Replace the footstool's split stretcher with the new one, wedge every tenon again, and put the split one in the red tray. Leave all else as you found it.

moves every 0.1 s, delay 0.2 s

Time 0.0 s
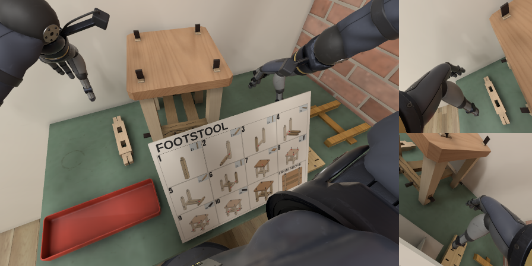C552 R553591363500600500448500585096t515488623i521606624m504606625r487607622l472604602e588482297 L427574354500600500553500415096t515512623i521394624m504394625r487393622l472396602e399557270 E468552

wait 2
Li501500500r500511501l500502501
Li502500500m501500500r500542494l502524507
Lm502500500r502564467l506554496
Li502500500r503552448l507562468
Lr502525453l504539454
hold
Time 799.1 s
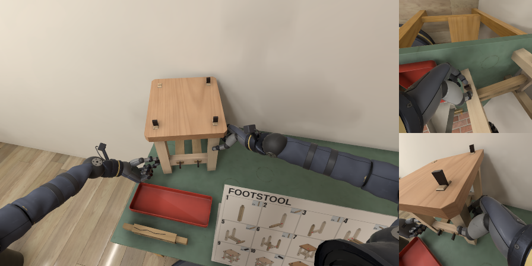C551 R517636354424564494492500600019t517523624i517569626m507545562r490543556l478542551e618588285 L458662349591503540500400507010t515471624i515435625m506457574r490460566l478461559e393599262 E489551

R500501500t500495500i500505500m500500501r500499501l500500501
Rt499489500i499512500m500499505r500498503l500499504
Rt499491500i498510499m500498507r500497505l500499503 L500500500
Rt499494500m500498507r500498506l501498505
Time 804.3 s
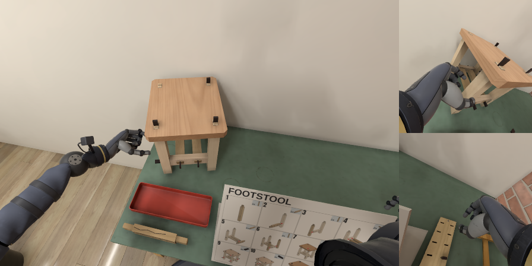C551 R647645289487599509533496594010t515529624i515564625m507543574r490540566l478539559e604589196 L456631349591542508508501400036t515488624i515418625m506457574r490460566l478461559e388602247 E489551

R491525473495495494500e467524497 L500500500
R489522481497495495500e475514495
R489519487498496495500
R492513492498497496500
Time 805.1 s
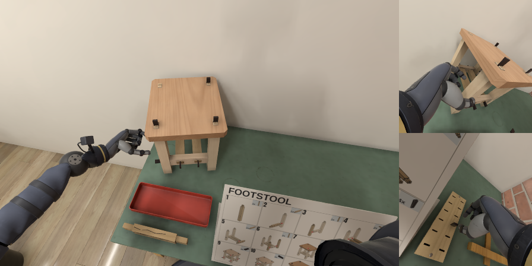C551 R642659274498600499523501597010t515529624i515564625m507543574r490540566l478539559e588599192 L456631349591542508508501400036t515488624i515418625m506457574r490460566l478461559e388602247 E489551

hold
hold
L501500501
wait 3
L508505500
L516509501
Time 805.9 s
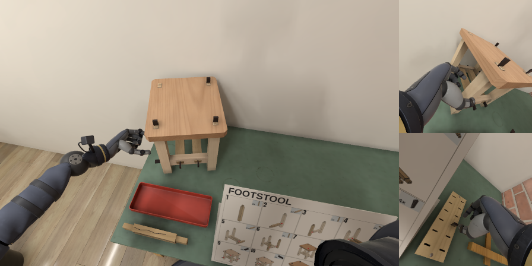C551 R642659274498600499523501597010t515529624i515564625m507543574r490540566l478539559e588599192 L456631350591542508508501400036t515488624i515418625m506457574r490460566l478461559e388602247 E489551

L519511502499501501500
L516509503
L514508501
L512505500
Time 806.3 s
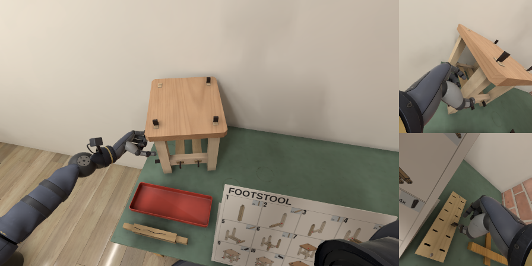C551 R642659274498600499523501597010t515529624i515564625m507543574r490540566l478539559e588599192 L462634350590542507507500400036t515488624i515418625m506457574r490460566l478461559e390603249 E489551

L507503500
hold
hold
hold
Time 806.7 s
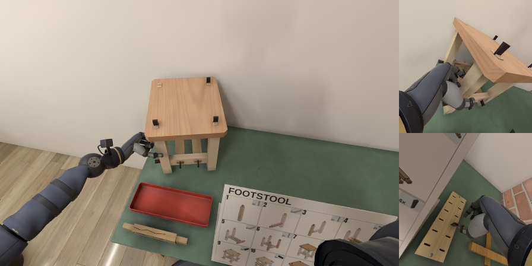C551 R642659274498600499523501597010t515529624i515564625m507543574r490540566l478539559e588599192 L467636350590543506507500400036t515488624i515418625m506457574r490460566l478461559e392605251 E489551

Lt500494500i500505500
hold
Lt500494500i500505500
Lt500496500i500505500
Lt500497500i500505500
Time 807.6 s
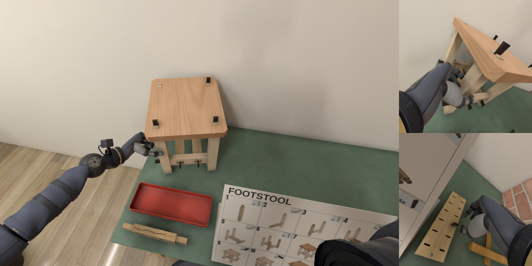C551 R642659274498600499523501597010t515529624i515564625m507543574r490540566l478539559e588599192 L467636350590543506507500400024t515480624i515427626m506457574r490460566l478461559e392605251 E489551

hold
Lt500496500
Lt500501500i500499500
Lt500491498i501510499m500500499r500500499l501500499
Lt501481495i502520495m500500497r500500497l501500497
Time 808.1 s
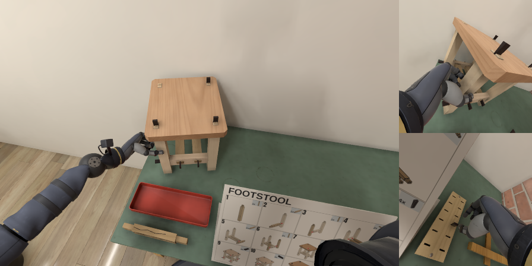C551 R642659274498600499523501597010t515529624i515564625m507543574r490540566l478539559e588599192 L467636350590543506507500400020t515476624i515427625m506457574r490460566l478461559e392605251 E489551

Lt502473491i503527492
Lm500500497r500500497
Lt503473491i504526492m500500497r500500497l501500498
Lm500500497l501499498
Lm500500497r500500497l500499498
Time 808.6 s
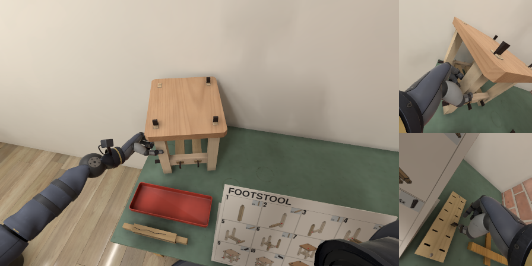C551 R642659274498600499523501597010t515529624i515564625m507543574r490540566l478539559e588599192 L467636350590543507507500400016t515474624i514429625m506457570r490460562l479461557e392605251 E489551

Li504527491m500500497l500500498
Lm500500497r500499497l500500498
R500504499501499500500
R499512498502498499500 Lm500499497r500499498l500499498
R498518497502497499500
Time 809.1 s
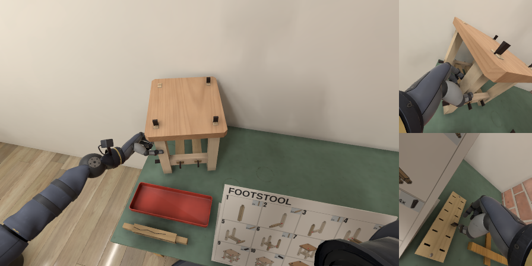C551 R642659274498600499523501597010t515529624i515564625m507543574r490540566l478539559e588599192 L467636350590543507507500400016t516474624i516429625m507457566r490460559l479460553e392605251 E489551

R497519496502497499500
R498517497 Lm500499499r500499499l500499499
R499515499
R500511500
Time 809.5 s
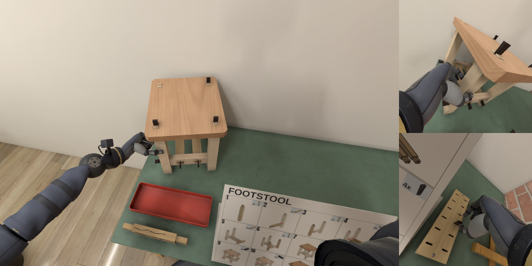C551 R641666273499600502519498598010t515529624i515564625m507543574r490540566l478539559e586601193 L467636350590543507507500400017t516474624i516429625m507456563r490459557l478459552e392605251 E489551

hold
hold
hold
Rt500504501i500497501
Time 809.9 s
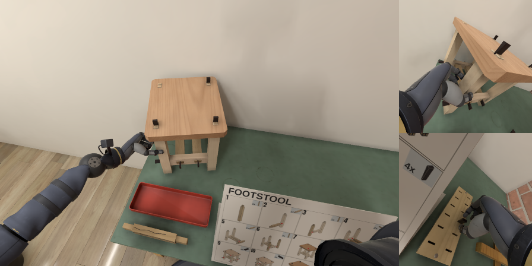C551 R641670273499600502519498598010t515529624i515564625m507543574r490540566l478539559e585603194 L467636350590543507507500400017t516474624i516429625m506455563r490458556l478458551e392605251 E489551

hold
Rt500505500i500496500
Rt500506500i500494500
Rt500506500i500494500
Rt500505500i501495500
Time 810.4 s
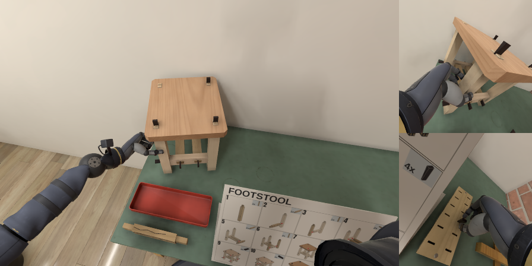C551 R641670273499600502519498598005t515532625i516561626m507543574r490540566l478539559e585603194 L467636350590543507507500400017t516474624i516429625m506455563r490458556l478458551e392605251 E489551

Rt500506500i501493500
Rt500502499
Rt501506498i501494498m500500499r500500499
Rt501510496i502490496m500500497r500500497l501500497
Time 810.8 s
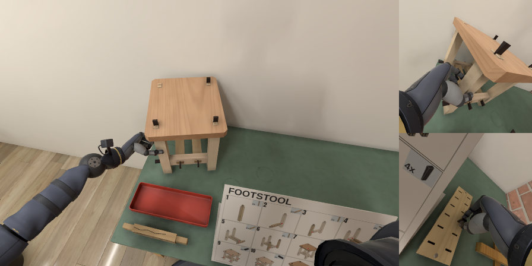C551 R641670273499600502519498598000t515537625i516556626m506543574r490540566l478539559e585603194 L467636350590543507507500400017t516474624i516429625m506455563r490458556l478458551e392605251 E489551

Rt501512496
Rt501512496i502489496m500500497r500500497
Rm500500497r500500497l501500498
Rm500500497r500500497l501500498
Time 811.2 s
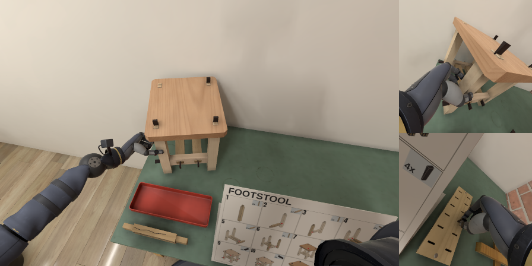C551 R641670273499600502519498598000t515539624i517555626m507543572r490540564l479539557e585603194 L467636350590543507507500400017t516474624i516429625m506455563r490458556l478458551e392605251 E489551

Rm500500497r500500497l500500498
R500495500t501510497m500500497r500500497l500500498
R500486500i501490496m500500497l500500498
R501478500m500500497r500501497l500501498
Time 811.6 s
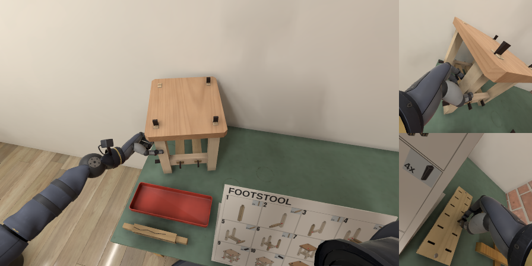C551 R641670273499600502519498598000t515539624i517555626m507543569r490540561l479539555e585603194 L467636350590543507507500400017t516474624i516429625m506455563r490458556l478458551e392605251 E489551

R501472502t501509497m500500497
R503470508501503504500i501491497l500501499
R507471518501508509500m500501498r499501499l500501499
R509472525500512512500r499502499
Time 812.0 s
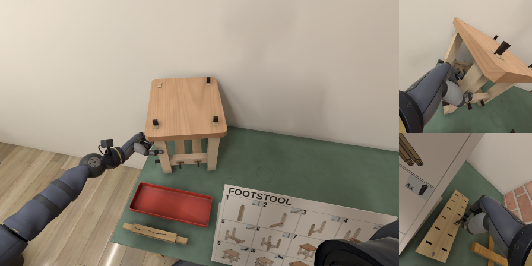C551 R641662273500600502519498598000t515539624i517555626m507544565r491541557l479540552e586600192 L467636350590543507507500400017t516474624i516429625m506455563r490458556l478458551e392605251 E489551

R507469530499513513500l500501499
R502466532498513513500
R497465532496512512500
R492465532494512512500
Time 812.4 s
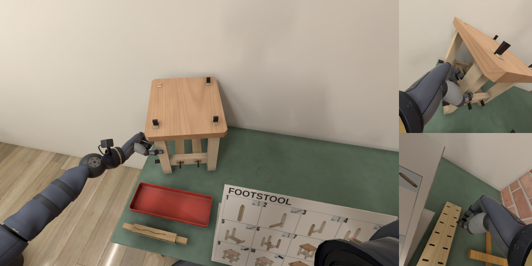C551 R644649283484599504534502594000t515539624i516555626m507545563r490542556l478541551e595598196 L467636350590543507507500400017t516474624i516429625m506455563r490458556l478458551e392605251 E489551

R488466532492511512500
R483468531491510513500
R478470530491510513500
R473472529491509513500
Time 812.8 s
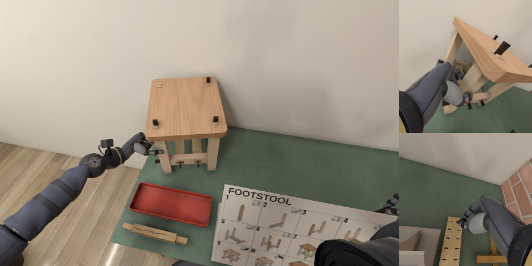C551 R640634296467595500548517586000t515539624i516555626m507545563r490542556l478542551e608595205 L467636350590543507507500400017t516474624i516429625m506455563r490458556l478458551e392605251 E489551

R470475527490508513500
R467479525489508513500
R464483522489508513500
R462487520490508514500
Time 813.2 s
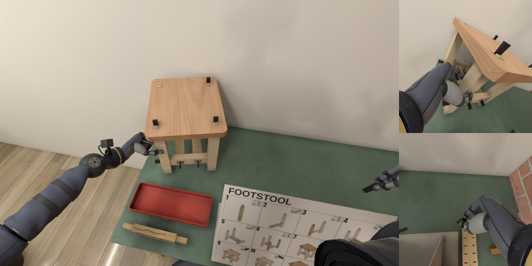C551 R629622308450586493554538575000t515539624i516555626m507545563r490542556l478542551e620591218 L467636350590543507507500400017t516474624i516429625m506455563r490458556l478458551e392605251 E489551

R461490518490508514500
R459492517490509513500
R458493516490509513500
R457495516490508513500
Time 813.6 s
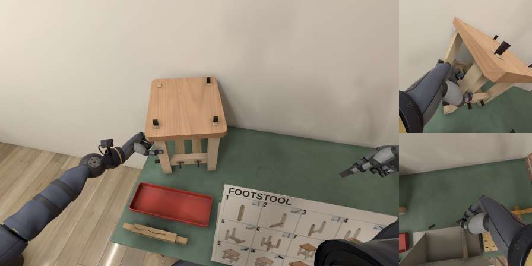C551 R612616317433573487552559561000t515539624i516555626m507545563r490542556l478542551e626588230 L467636350590543507507500400017t516474624i516429625m506455563r490458556l478458551e392605251 E489551

R457496516490508513500
R457496516490508513500
R457496517490509514500 Lt504473491r499499499
R457495519489509514500e504493527
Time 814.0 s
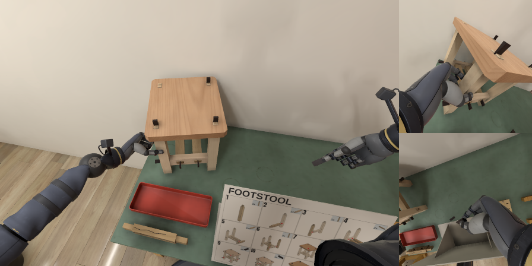C551 R593613324419557486546577545000t515539624i516555626m507545563r490542556l478542551e628587241 L467636350590543507507500400017t516474624i516429625m506455563r490458556l478458551e392605251 E489551

R458494521490508514500
R459492523490508513500
R460490524490507513500 L500499500
R463488527491507513500
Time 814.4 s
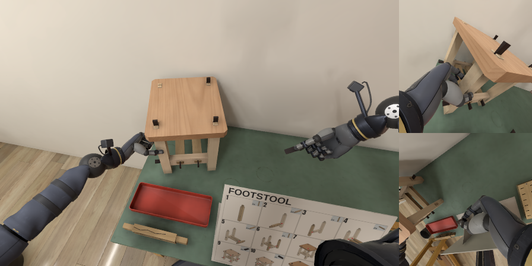C551 R574610332408538489534590526000t515539624i516555626m507545563r490542556l478542551e630584253 L467637350590543507507500400017t516474624i516429625m506455563r490457556l478458551e392605251 E489551

R467485529492507513500
R471484529492506512500
R477484527493505510500t502508498
R483486523495503508500
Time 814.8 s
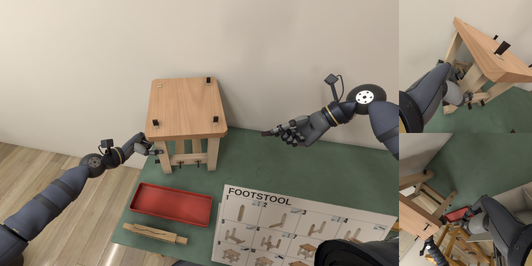C551 R558604343402519495519598510000t515539624i516555626m507545563r490542556l478542551e628584268 L467637350590543506507500400017t516474624i516429625m506455563r490457556l478458551e393605251 E489551

R487487519497502506500
R492491513498502504500
R497496506
hold
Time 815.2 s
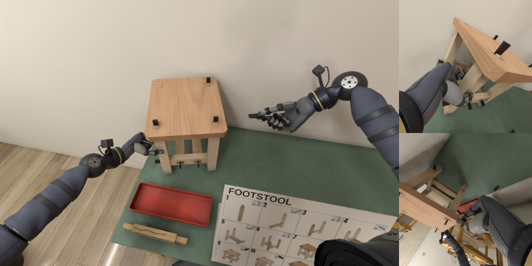C551 R550598353400507498507600501000t515538625i516555626m507545563r490542556l478542551e621588279 L467636350590543506507500400017t516474624i516430625m506455563r490457556l478458551e393605251 E489551

hold
hold
R500499500e507489500
Re514476500
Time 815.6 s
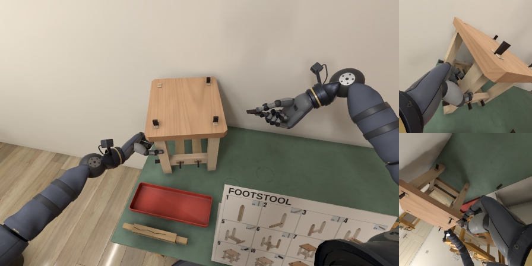C551 R549597355400505499505600500000t515538625i516555626m507545563r490542556l478542551e620589281 L467636350590543506507500400017t516474624i516430625m506455563r490457556l478458551e392605251 E489551

Re517469500
Re515469500
Re512471501
Re509473502
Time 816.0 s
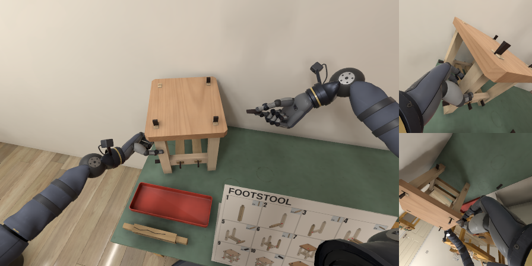C551 R549597355400505499505600500000t515538625i516555626m507545563r490542556l478542551e625580281 L467636350590543506507500400017t516474624i516430625m506455563r490457556l478458551e393605251 E489551

Re507476502
Re506478501
Re504482502
Re503483502
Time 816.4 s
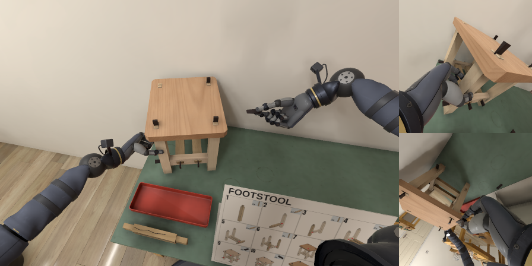C551 R549597355400505500505600500000t515538625i516555626m507545563r490542556l478542551e629569281 L467636350590543506507500400017t516474624i516430625m506455563r490457556l478458551e393605251 E489551

Re503484501
Re502485502
Re501487503
Re501488502
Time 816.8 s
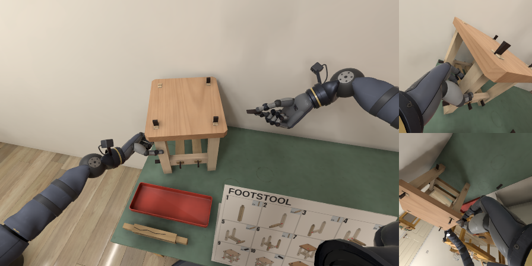C551 R549597355400505500505600500000t515538625i516555626m507545563r490542556l478542551e630562282 L467637350590543506507500400017t516474624i516430625m506455563r490457556l478458551e393605251 E489551

Re501490501
R500500499e500490503
Re500489503
Re500489503
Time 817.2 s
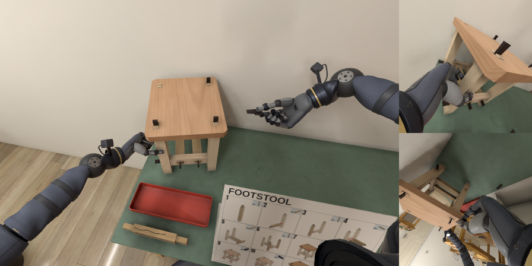C551 R549597355400505500505600500000t515538625i516555626m507545563r490542556l478542551e631556283 L467637350590543506507500400017t516474624i516430625m506455563r490457556l478458551e393605251 E489551

Re500491502
Re500490503
hold
Re500494502
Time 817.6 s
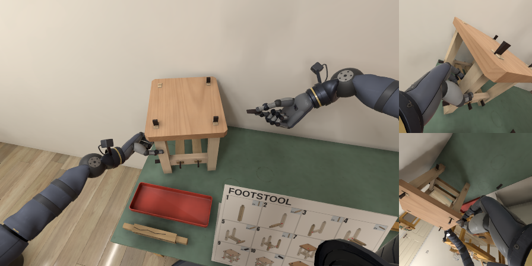C551 R549597355400505500505600500000t515538625i516555626m507545563r490542556l478542551e631552284 L467636350590543506507500400017t516474624i516430625m506455563r490457556l478458551e393605251 E489551

hold
hold
hold
hold
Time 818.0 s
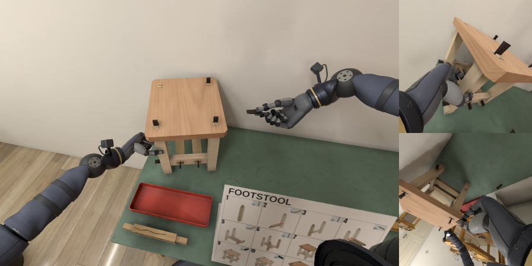C551 R549597355400505500505600500000t515538625i516555626m507545563r490542556l478542551e631549284 L467637350590543506507500400017t516474624i516430625m506455563r490457556l478458551e393605251 E489551

R497513500498501494500
R493527499495501489500
R489535500495502487500
R488539502496503487500
R487541504499504488500e488501520
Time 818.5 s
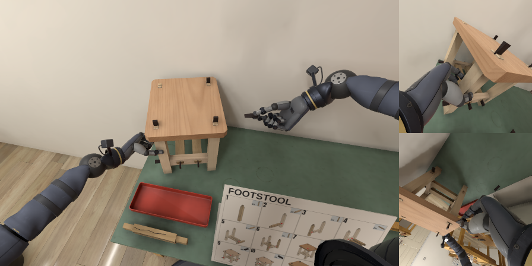C551 R548603355401513500513599497000t515538625i516555626m507545563r490542556l478542551e629550287 L467637350590543507507500400017t516474624i516430625m506455563r490457556l478458551e393605251 E489551

R488542505501505490500
R488541507504505494500
R489543507506505497500
R491543507507505501500
